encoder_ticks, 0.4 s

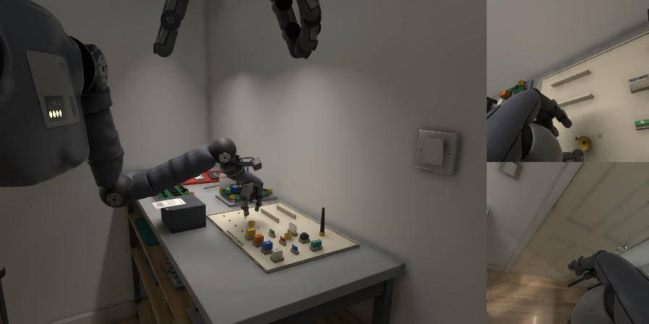R joints 118 73 -77 131 91 -95 58, 400 -270 454, 0 0 -100, 100 0 0, 96, tips 15 -12 123, 21 106 124, 4 106 125, -13 107 122, -28 104 102. L joints 2 16 3 113 -9 -88 43, 475 370 59, 0 0 -100, -70 -71 0, 19, tips 15 -23 125, 16 -71 125, 6 -43 74, -10 -40 66, -22 -39 60. Torso joints 819. Base. Camera 390 -574 414, 6 97 -21, 100 -6 0
3395,2882,1172,3543,3087,965,2706,96,15,-12,123,21,106,124,4,106,125,-13,107,122,-28,104,102,2069,2234,2085,3328,1943,1045,2542,19,15,-23,125,16,-71,125,6,-43,74,-10,-40,66,-22,-39,60,819,0,0,2048

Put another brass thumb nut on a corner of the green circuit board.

3394,2883,1172,3543,3086,965,2706,96,15,-12,123,21,106,124,4,106,125,-13,107,122,-28,104,102,2049,2223,2079,3286,1929,1105,2560,19,15,-23,125,15,-71,125,6,-43,74,-10,-40,65,-21,-39,59,819,0,0,2048
